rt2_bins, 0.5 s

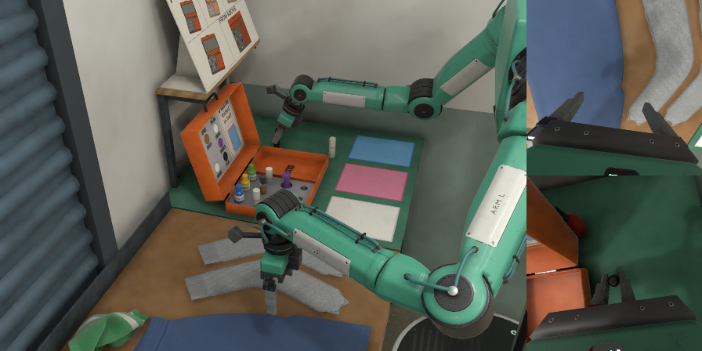R 762 -317 42, 42 0 -91, 0 -100 0, 19. L 522 419 115, 0 0 -100, 0 -100 0, 110. Base. Camera 251 1264 999, 28 -78 -55, -95 -32 -3

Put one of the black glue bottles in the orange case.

0 112 138 171 128 128 128 219 128 128 128 128 128 128 0 128 128 128
